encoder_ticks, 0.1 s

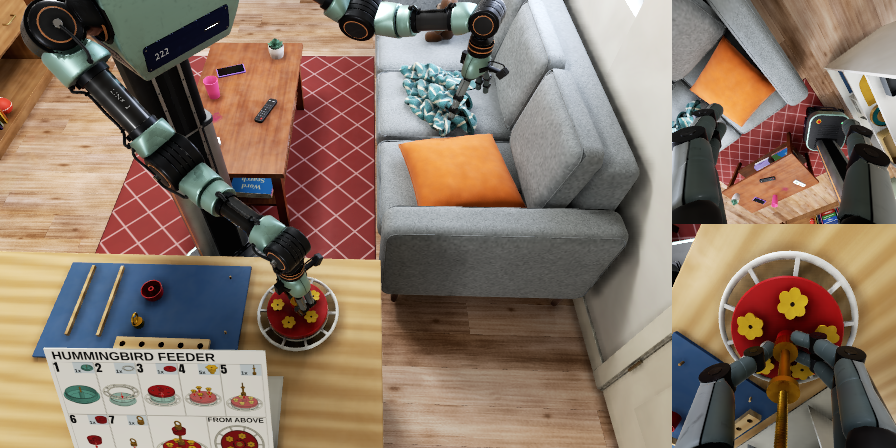R joints 35 -7 50 -6 -86 9, 592 -179 80, -4 0 -100, 100 -7 -4, 17, tips 0 -18 144, 12 15 145, -12 17 146. L joints 45 31 59 23 -106 74, 598 486 276, 0 0 -100, 0 -100 0, 126, tips 0 75 145, 12 -74 147, -12 -74 147. Torso joints 932. Base. Camera 1045 -492 1111, -42 43 -80, 74 67 -3
2442,1968,2617,1981,1066,2148,17,0,-18,144,12,15,145,-12,17,146,2555,2395,2719,2306,843,2895,126,0,75,145,12,-74,147,-12,-74,147,932,0,0,2048

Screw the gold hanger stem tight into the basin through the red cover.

2446,1967,2610,1980,1064,2446,2,0,2,136,12,2,141,-12,1,140,2554,2396,2721,2307,842,2896,126,0,75,145,12,-74,147,-12,-74,147,932,0,0,2048
